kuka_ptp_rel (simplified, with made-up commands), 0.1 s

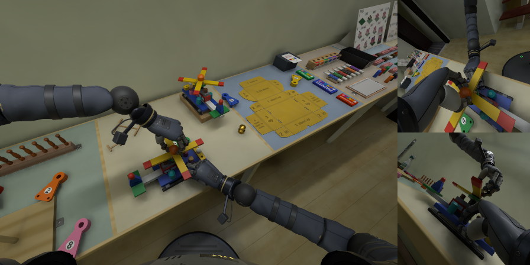R joints 11 36 -61 106 22 7 5, 392 42 32, 39 66 -64, 32 55 77, 6, tips 16 40 123, 23 60 125, 6 62 125, -10 42 60, -21 40 55. L joints 97 47 -112 113 115 -42 -44, 423 87 156, 0 -1 -100, 8 100 -1, 23, tips 17 -29 124, 24 -65 125, 5 -67 125, -10 -43 56, -22 -41 51. Torso joints 677. Base. Head 0 52. Camera 123 0 623, 62 0 -78, 0 -100 0

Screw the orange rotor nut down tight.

R: GRIP(0.0)
L: PTP_REL {A1 -1.10, A2 -1.08, A3 1.45, A4 -1.84, A5 1.86, A6 -3.35, A7 -5.09}
L: GRIP(7.5)
L: SET_thumb({thumb_x -1.2, thumb_y 0.3, thumb_z 0.8})
